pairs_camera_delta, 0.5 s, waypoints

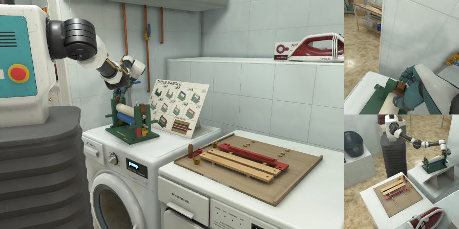R -311 -87 1453, -23 97 6, -65 -20 74, 47, tips 15 15 125, 21 77 125, 4 78 126, -13 77 121, -27 79 110. Base. Camera 1306, -2 -97 -26

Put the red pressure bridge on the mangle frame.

position x=+6 y=-44 z=-5 grip=-1 thumb thumb_x=+0 thumb_y=+0 thumb_z=+0 middle middle_x=+0 middle_y=+0 middle_z=+0 ring ring_x=+0 ring_y=+0 ring_z=+0 little little_x=+0 little_y=+0 little_z=+0 | base forward=+0 left=+0 turn_left=+0.0
